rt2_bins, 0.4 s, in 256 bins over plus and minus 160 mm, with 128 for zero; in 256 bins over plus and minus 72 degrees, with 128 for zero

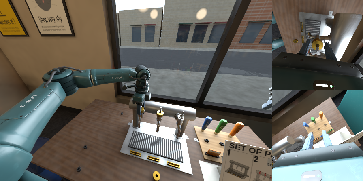R 498 -404 380, 49 -18 -85, -34 -94 1, 31. L 494 100 260, 2 0 -100, 99 -14 2, 48. Base. Head 15 30. Camera 116 24 606, 83 23 -51, 26 -96 0

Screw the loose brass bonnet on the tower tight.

0 128 128 128 128 128 128 183 128 128 128 128 128 128 198 128 128 128 128 128
